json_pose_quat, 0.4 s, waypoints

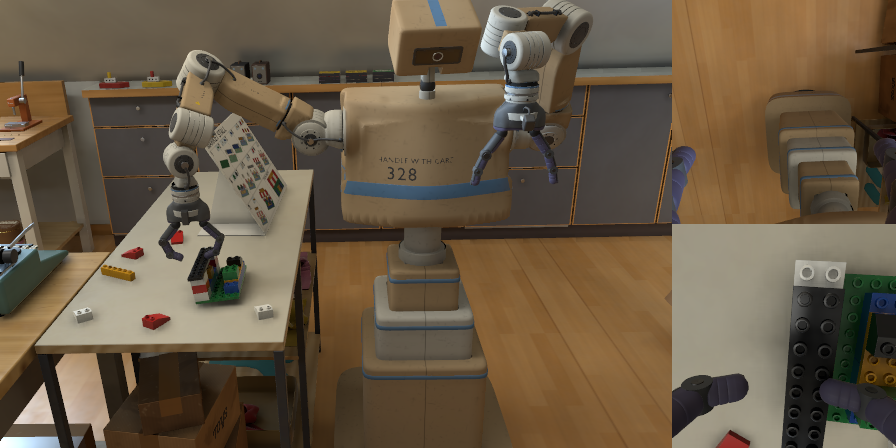R 277 -542 76, -2 0 -100, -8 100 0, 46, tips 0 -32 131, 0 31 130. L 388 128 293, 0 0 -100, 0 -100 0, 126, tips 0 75 146, 0 -74 147. Base. Camera 1529 -171 666, -93 -4 -38, -3 100 -3
{"right": {"position": [0.277, -0.542, 0.076], "rotation": [0.012, 0.040, -0.999, -0.001], "gripper": 0.046, "thumb": [0.000, -0.032, 0.131], "index": [0.000, 0.031, 0.130]}, "left": {"position": [0.388, 0.128, 0.293], "rotation": [0.001, -1.000, 0.000, 0.001], "gripper": 0.126, "thumb": [0.000, 0.075, 0.146], "index": [0.000, -0.074, 0.147]}, "base": [0.000, 0.000, 0.000]}

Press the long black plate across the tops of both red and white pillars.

{"right": {"position": [0.281, -0.542, 0.099], "rotation": [0.001, 0.040, -0.999, -0.003], "gripper": 0.052, "thumb": [0.000, -0.032, 0.130], "index": [0.000, 0.038, 0.130]}}
